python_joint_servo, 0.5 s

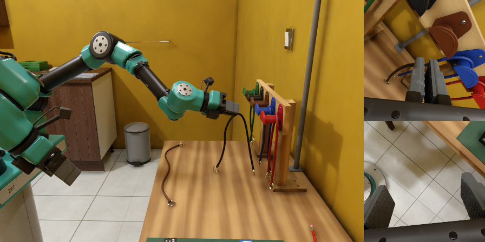R joints 17 11 120 23 25 85, 483 -393 194, 45 34 -83, 77 -61 17, 94. L joints -17 62 74 -130 45 -11, 909 -7 232, 94 19 -28, 33 -70 64, 5. Camera 816 -945 514, -9 94 -33, 100 9 -1
right.servo_j([0.298, 0.191, 2.100, 0.397, 0.444, 1.479])
right.gripper.move(0.094)
left.servo_j([-0.294, 1.079, 1.293, -2.272, 0.777, -0.199])
left.gripper.move(0.005)

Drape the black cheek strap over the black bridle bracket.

left.servo_j([-0.310, 1.075, 1.280, -2.223, 0.810, -0.177])
left.gripper.move(0.000)
